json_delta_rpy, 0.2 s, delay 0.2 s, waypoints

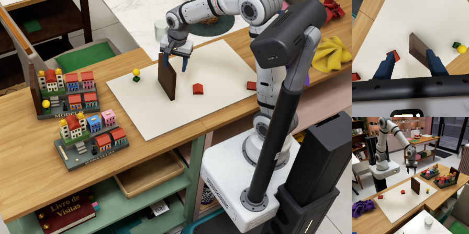R 493 115 207, 0 1 -100, 73 68 1, 58. Base. Camera -591 812 1437, 54 -36 -76, -50 -86 5

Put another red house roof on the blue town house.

{"arm": {"position": {"x": 3.8, "y": -88.6, "z": -46.0}, "rotation": {"roll": -0.6, "pitch": -0.2, "yaw": 13.2}}, "base": {"forward": 0.0, "left": -0.1, "turn_left": 0.0}}
